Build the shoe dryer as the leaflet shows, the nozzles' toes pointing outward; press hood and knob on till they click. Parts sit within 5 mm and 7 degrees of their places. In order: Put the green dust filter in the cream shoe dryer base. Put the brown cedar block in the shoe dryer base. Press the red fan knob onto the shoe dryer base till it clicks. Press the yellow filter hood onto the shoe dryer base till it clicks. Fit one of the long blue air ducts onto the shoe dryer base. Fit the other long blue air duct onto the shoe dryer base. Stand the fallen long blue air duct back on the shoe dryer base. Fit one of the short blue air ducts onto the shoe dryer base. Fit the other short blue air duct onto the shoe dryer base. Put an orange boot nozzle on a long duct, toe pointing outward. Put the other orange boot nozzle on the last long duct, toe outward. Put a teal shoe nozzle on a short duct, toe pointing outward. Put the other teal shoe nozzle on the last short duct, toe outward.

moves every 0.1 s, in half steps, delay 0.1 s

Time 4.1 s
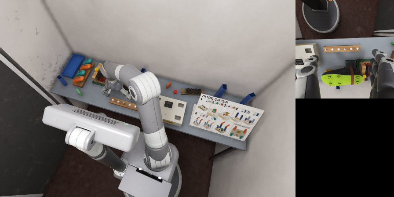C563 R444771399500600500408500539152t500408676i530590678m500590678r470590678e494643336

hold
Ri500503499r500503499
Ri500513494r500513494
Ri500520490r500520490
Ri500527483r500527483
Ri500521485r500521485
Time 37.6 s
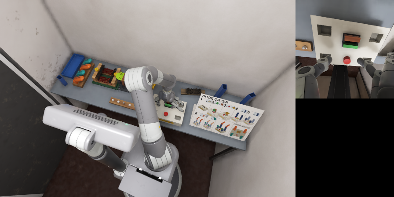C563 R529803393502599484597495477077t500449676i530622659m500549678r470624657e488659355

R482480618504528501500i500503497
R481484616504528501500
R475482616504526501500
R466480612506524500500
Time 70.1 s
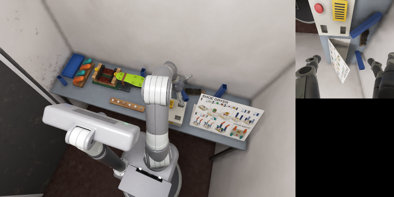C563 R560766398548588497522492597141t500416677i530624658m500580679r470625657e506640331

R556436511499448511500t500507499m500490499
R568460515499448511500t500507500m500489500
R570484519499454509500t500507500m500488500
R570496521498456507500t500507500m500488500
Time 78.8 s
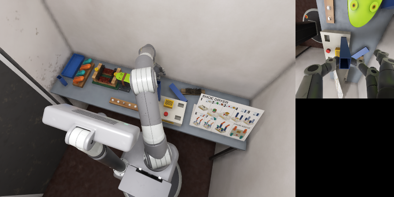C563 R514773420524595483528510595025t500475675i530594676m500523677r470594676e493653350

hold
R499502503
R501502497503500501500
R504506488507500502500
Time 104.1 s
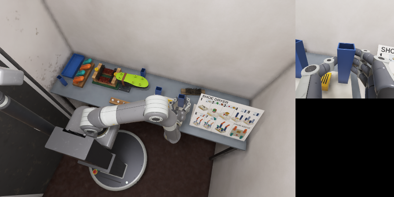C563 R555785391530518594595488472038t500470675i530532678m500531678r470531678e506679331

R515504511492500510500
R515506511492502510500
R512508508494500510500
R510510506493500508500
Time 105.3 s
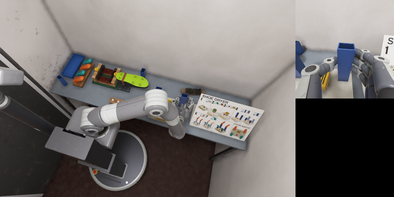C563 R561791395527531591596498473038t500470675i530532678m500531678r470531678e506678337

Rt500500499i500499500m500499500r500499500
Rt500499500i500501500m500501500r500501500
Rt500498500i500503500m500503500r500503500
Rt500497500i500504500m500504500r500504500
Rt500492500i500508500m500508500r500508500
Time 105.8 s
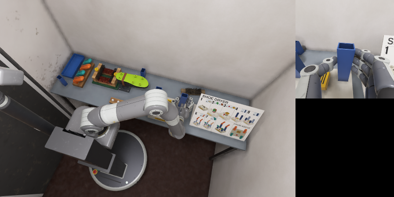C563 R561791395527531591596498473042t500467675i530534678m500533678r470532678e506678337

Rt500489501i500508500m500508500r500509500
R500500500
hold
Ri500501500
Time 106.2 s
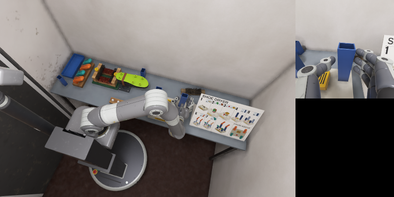C563 R560791395527531591596498473059t500458676i530542678m500541678r470541678e506678337

Rm500501500
Rt500499500
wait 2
R499482496
R496462493
R495452489
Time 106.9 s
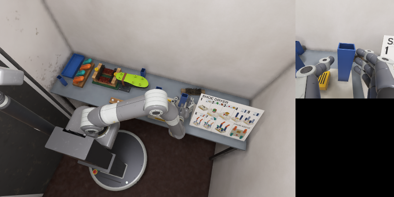C563 R561790394527530591596498473063t500456676i530542678m500542678r470542678e506677337

R495452489
R498452492502506498500
R501454496503514493500e468460505
R502450502502526489500
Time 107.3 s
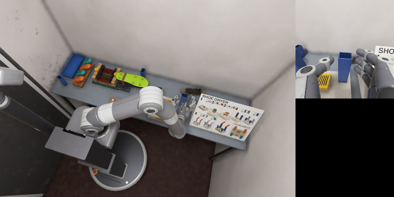C563 R560779392529530591595497470063t500456676i530542678m500542678r470542678e500668336

R504448509501536485500
R504448518496544482500
R503452524488546482500
R501462533478542484500
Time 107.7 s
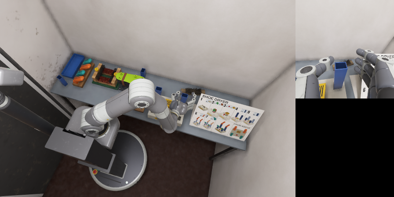C563 R562768393554526580584488447063t500456676i530542678m500542678r470542678e489657340

R498470539472538486500
R497480544466532487500
R498488546461526488500
R496492548455520489500
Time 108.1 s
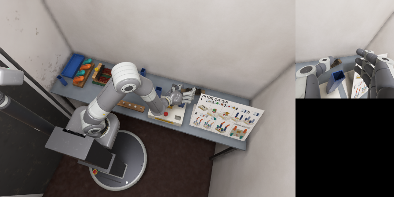C563 R562761401576532556564467431063t500456676i530542678m500542678r470542678e474647352

R493494551451512492500
R487494552448502497500
R484494549445488502500
R482494541444476506500
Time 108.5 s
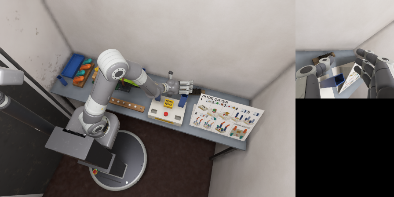C563 R561760411583544536556440443063t500456676i530542678m500542678r470542678e461643364

R482492531448466514500
R480492521453460520500
R482490512457458526500
R483492506459458529500
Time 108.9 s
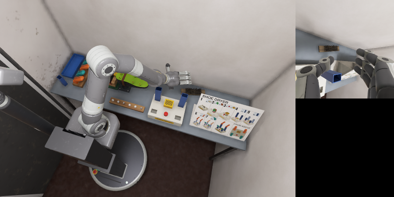C563 R556759418569564534571431485063t500456676i530542678m500542678r470542678e452640363

R484492501460460531500
R485492497461462529500
R484492500461464529500
R482494500457464530500
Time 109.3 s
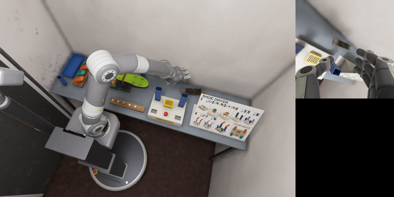C563 R552758418543586528582450527063t500456676i530542678m500542678r470542678e455639357

R482496502458468525500
R486496501465476520500
R490498500474484514500
hold
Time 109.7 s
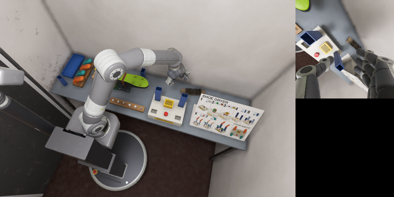C563 R547757418522597509579477557063t500456676i530542678m500542678r470542678e461642362

hold
hold
hold
hold
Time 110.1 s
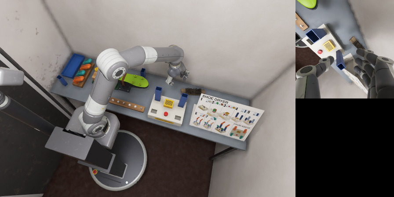C563 R546757418519598504578482561063t500456676i530542678m500542678r470542678e462644363

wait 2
Rt500497501i500504501m500503501r500505501
Rt500486504i500519502m500514503r500522502
Rt500469504i500555495m500531503r500547499
Rt500459500i500560489m500538500r500565486
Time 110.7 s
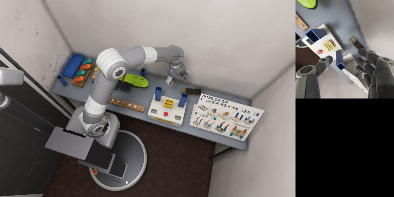C563 R546757418519598504578482561080t500448678i530555680m500551681r470556680e462644364

Ri500556478m500533497r500556479
Ri500528485m500519496r500528485
Rt500488497i500514491r500514489
Rt500493498i500507495r500508493
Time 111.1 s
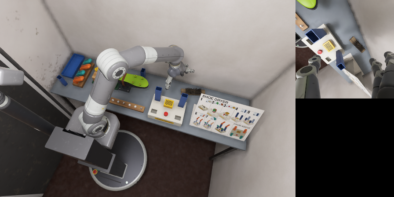C563 R546757418519598504578482561152t500412678i530618662m500589679r470617663e462644364

Rt500497499i500506495
R496494501498492500500t500508499m500492500
R486486503498480500500t500512499i500502498m500488500
R477486505498464500500m500488500
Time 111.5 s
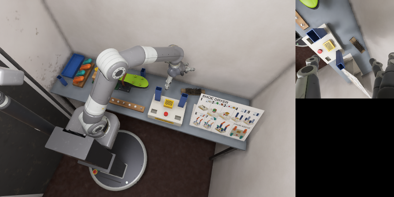C563 R546756418519598504575483564149t500413677i530624657m500585678r470625657e462644363

R465498508496446501500t500508499m500489500
R457512509496434499500t500508500m500489500
R455520512496432499500t500508500m500489500
R455522512496432499500t500507500m500489500
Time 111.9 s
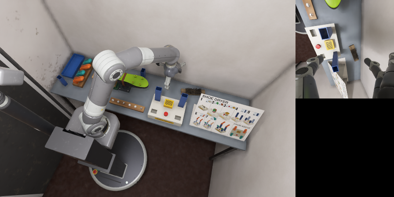C563 R538757420516598509541485590123t500424676i530625657m500570678r470625657e460641359

R455526512496432499500t500507500m500489500
R455528512496432499500t500507500m500489500
R454530514496432499500t500508500m500489500
R451532519498432498500t500509500m500488500
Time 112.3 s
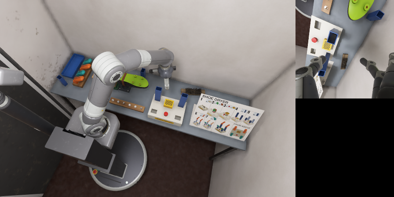C563 R528763423512598513489488599102t500432676i530625657m500557678r470625657e460641357

R450534525497432497500t500509500m500488500
R447536530499432496500t500509500m500488500
R443540539499430496500t500509500m500488500
R440546552499434496500t500509500m500490500
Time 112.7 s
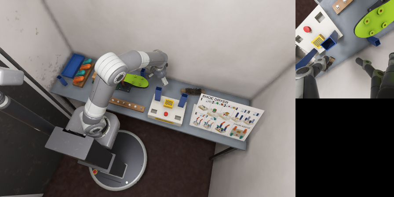C563 R516770429507598516440491580078t500441676i530625657m500542678r470625657e462642357

R435550569499438496500t500509500m500495500
R434552582502448498500t500511500m500496500
R438550589502462498500t500511500
R443550594502474498500t500512500
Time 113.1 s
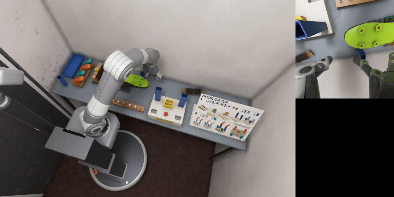C563 R502782445502598518412493546059t500452677i530625657m500535678r470625657e468647364

R448550597502482498500t500503499i500499501m500495499
R450554597502488500500t500511497i500495504m500482495r500495504
R453558592502490500500t500502499i500500501m500500499r500500501
R462558572502492500500t500510498i500497502m500493498r500497503
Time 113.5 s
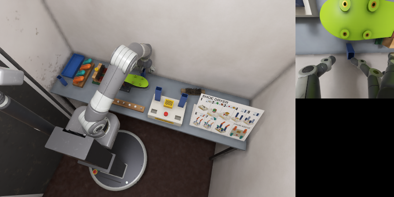C563 R490793466500598518406494534038t500462675i530622659m500524676r470623659e471658381

R475552544502494500500t500501501i500503498m500510502r500502498
R490536521
R499516504m500508502r500502498
hold
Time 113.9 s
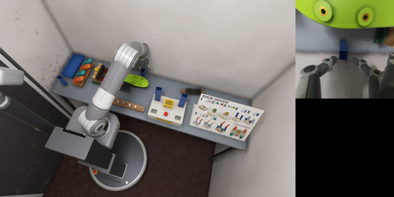C563 R486803475499598518405494530044t500465676i530625657m500531677r470623658e472667392

hold
hold
R502500500
hold
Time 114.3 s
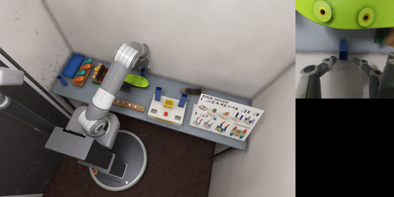C563 R486803475500598518405494530046t500464676i530624657m500533678r470625657e472667392

R504500499
hold
hold
hold
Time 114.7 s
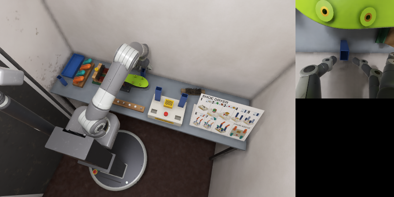C563 R486803475500598518405494530046t500464676i530624657m500533678r470625657e472667392

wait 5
R498498500
hold
R498500500
hold
hold
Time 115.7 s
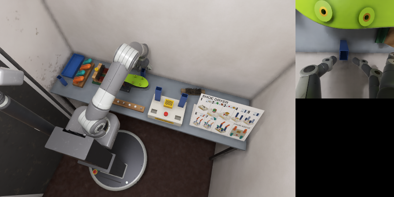C563 R486803475500598518405494530046t500464676i530624657m500533678r470625657e472667392

R500518500
R502538498500502498500
R502546500
R500538500
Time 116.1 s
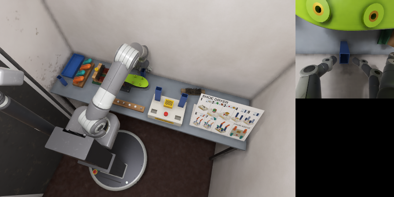C563 R486809475500598518405495531046t500464676i530624657m500533678r470625657e472669394

R500522500
hold
hold
hold
Rt500508500m500492500
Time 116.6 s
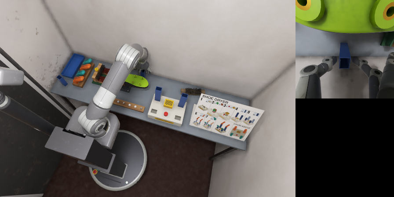C563 R486813475501598518405495531046t500464676i530624657m500533678r470625657e473672396

Rt500512500m500488500
Rt500512500m500488500
Rt500504499m500495498r500499501
Rt500512496i500497502m500481493r500495505
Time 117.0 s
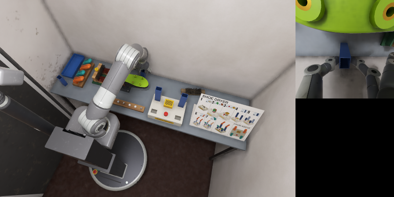C563 R486813475501598518405495531028t500473676i530624657m500525679r470625657e473672396

Rt500522490i500494505m500465483r500493506
Rt500528487i500491507m500458478r500493506
Ri500493505r500492506
R500486500t500528488i500495503m500457478r500492506
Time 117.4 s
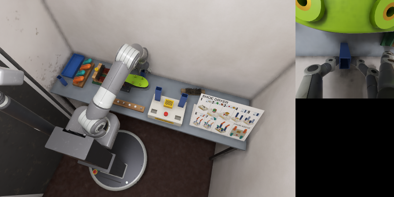C563 R486813475501598518405495531025t500475675i530613667m500523677r470618663e473672396

R500458500i500499501m500457477r500492506
R500424498i500501499r500492505
R500394498r500493505
R500376500
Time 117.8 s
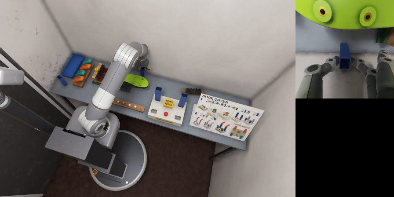C563 R486801474501598518405495531025t500475675i530606672m500523677r470608670e471667392

R500370502r500496502
R500372500r500502499
R502372498i500505497r500502498
R504372489498502502500r500499500
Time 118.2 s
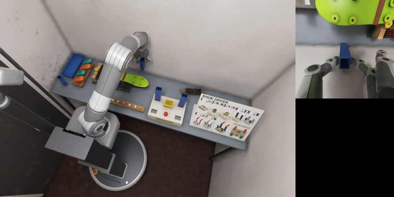C563 R486773474501598519405495531025t500475675i530603674m500523677r470605672e466654381

R509374477498506502500
R517384457498508500500r500495503
R527398435498512500500r500495503
R537420414500516500500
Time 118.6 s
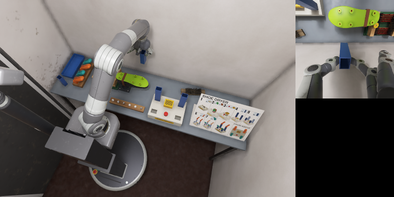C563 R489747467502598518407495535025t500475675i530608671m500523677r470602673e458644370

R543448396500518500500
R547476387498520500500
R548498383498522500500
R550514383498526500500
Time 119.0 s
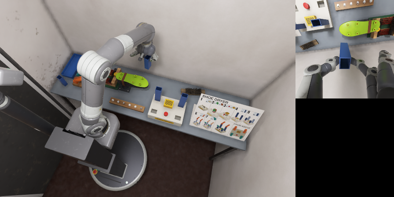C563 R498737445505598519413495548025t500475675i530608671m500523677r470599675e448636354

R552520382498532498500
R552522384498542498500
R553524388498554498500
R552524399498564498500
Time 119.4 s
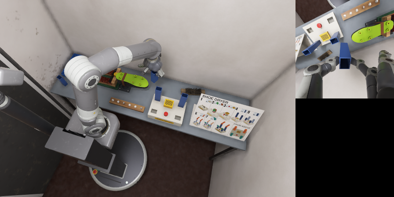C563 R510742419510598516430496571025t500475675i530608671m500523677r470599675e439633345

R549520414497570497500
R542516429497572497500
R537514443495574497500
R535514455495574497500
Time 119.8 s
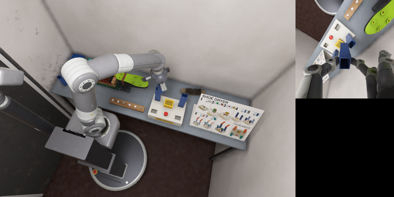C563 R520746401518598508476497597025t500475675i530608671m500523677r470599675e437632343

R534512466496574499500
R530510471496572499500
R528510478495572497500
R526510480496574499500
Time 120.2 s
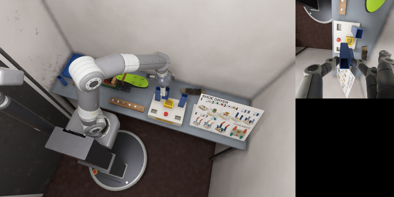C563 R527749392519598494532500595025t500475675i530608671m500523677r470599675e443633345

R527508482496574499500
R529508481496572499500
R527508482498572500500
R526508480498572500500
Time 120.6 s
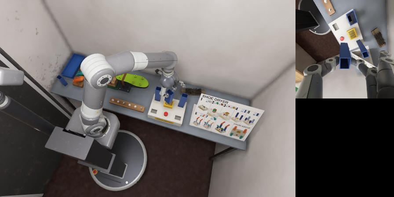C563 R533751388513597482578502563025t500475675i530608671m500523677r470599675e451636351

R528508479496574501500
R528510479497574503500e551524518
R528510479498572502500
R530508477498572502500
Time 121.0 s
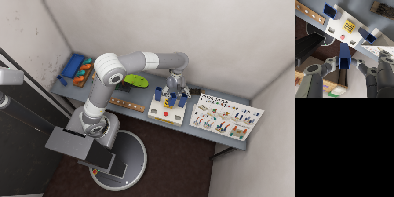C563 R539753383499597476599504511025t500475675i530608671m500523677r470599675e461641355

R528508479498572502500
R526508480498572502500
R528508478498572502500
R527508476500572502500
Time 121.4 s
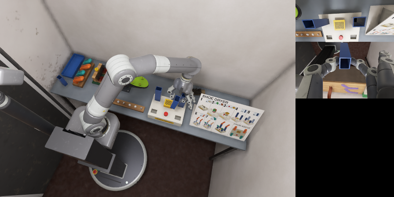C563 R544754379484597480590506456025t500475675i530608671m500523677r470599675e471647358

R527510476500572502500
R527510476500572502500
R527510476502574502500e532518485
R525518476502574502500e529516481
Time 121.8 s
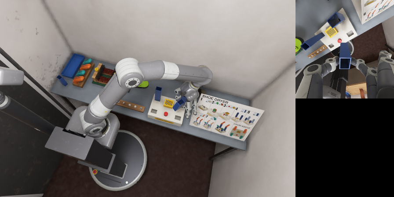C563 R550757374474596492552507415025t500475675i530608671m500523677r470599675e479652358

R525530476502572502500
R526550478502570502500
R524576476504568501500
R518600480504558499500
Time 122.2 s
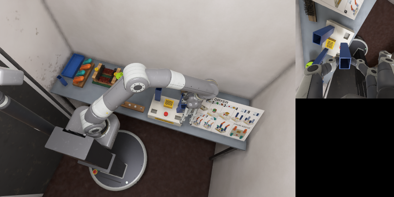C563 R556766369472596509499509400025t500475675i530608671m500523677r470599675e485656355

R513616487502540500500
R507608494500522498500
R502584498500508498500
R498550498
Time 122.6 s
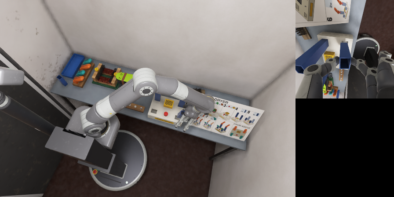C563 R559789367475595517472509404025t500475675i530608671m500523677r470599675e494665356

R498522500
hold
hold
hold
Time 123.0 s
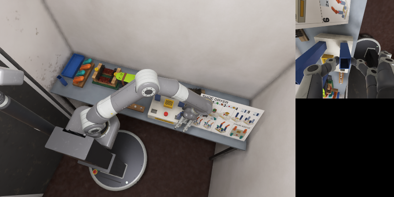C563 R559793367475595517472510404025t500475675i530608671m500523677r470599675e497668356

hold
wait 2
R486500503500502498500
R475502508500504498500
R481502506
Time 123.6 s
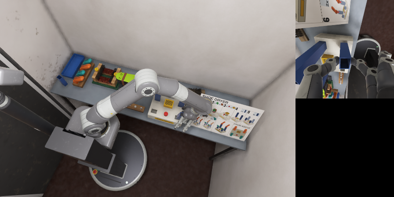C563 R558794367476596517472510404025t500475675i530608671m500523677r470599675e496667357

R494504501
R502506498
R500508498e503502493
R500506498
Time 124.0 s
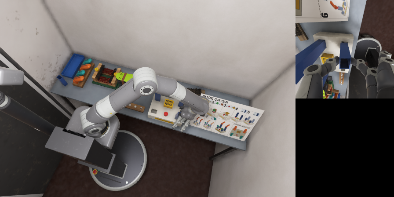C563 R555795367477596517471510405025t500475675i530608671m500523677r470599675e494666357

hold
R502502498
R502502498
R500502500496500499500
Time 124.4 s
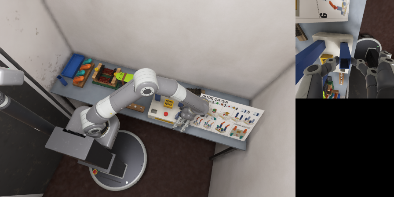C563 R555796367477596517471510405025t500475675i530608671m500523677r470599675e495667356

R497506505491500498500
R493512516485500495500
R493516522480500492500
R491520523480500492500
